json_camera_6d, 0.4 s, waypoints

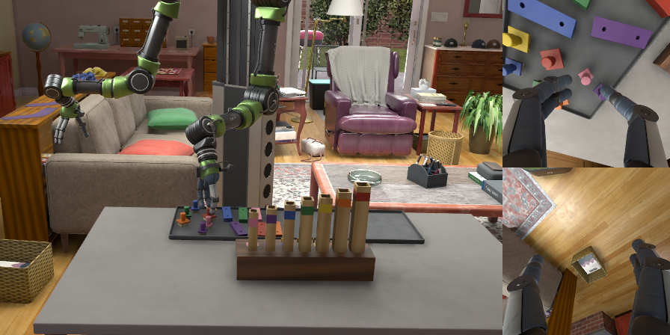R -748 -125 2307, -3 95 31, -53 25 -81, 126, tips 0 -75 146, 12 74 147, -12 74 147. L -132 121 1709, -3 95 31, 41 29 -86, 41, tips 0 30 145, 12 -29 146, -12 -28 146. Base. Camera 722, 3 -95 -31
{"right": {"position": [-0.748, -0.125, 2.307], "rotation": [0.850, 0.184, -0.494, -0.526, 0.246, -0.814], "gripper": 0.126, "thumb": [0.000, -0.075, 0.146], "index": [0.012, 0.074, 0.147], "middle": [-0.012, 0.074, 0.147]}, "left": {"position": [-0.132, 0.121, 1.709], "rotation": [0.912, -0.103, 0.396, 0.408, 0.292, -0.865], "gripper": 0.041, "thumb": [0.000, 0.030, 0.145], "index": [0.012, -0.029, 0.146], "middle": [-0.012, -0.028, 0.146]}, "base": [0.000, 0.000, 0.000]}

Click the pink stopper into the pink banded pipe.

{"right": {"position": [-0.749, -0.125, 2.307], "rotation": [0.850, 0.185, -0.493, -0.526, 0.246, -0.814], "gripper": 0.126, "thumb": [0.000, -0.075, 0.146], "index": [0.012, 0.074, 0.147], "middle": [-0.012, 0.074, 0.147]}, "left": {"position": [-0.132, 0.137, 1.711], "rotation": [0.912, -0.097, 0.398, 0.408, 0.289, -0.866], "gripper": 0.029, "thumb": [0.000, 0.023, 0.145], "index": [0.012, -0.022, 0.146], "middle": [-0.012, -0.022, 0.146]}, "base": [0.000, 0.000, 0.000]}
